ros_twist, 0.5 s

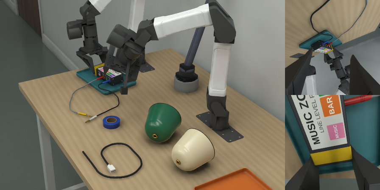R 259 -276 24, -3 10 -99, 99 14 -2, 60. L 340 37 143, 3 -71 -71, 81 -40 44, 75. Camera 993 1406 926, -43 -76 -49, -87 49 0

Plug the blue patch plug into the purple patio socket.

right_twist: {linear: {x: 0.000, y: 0.001, z: 0.002}, angular: {x: 0.01, y: 0.01, z: 0.01}}
right_gripper: {position: 0.075}
left_twist: {linear: {x: 0.000, y: 0.000, z: 0.000}, angular: {x: 0.00, y: 0.00, z: 0.00}}
left_gripper: {position: 0.075}
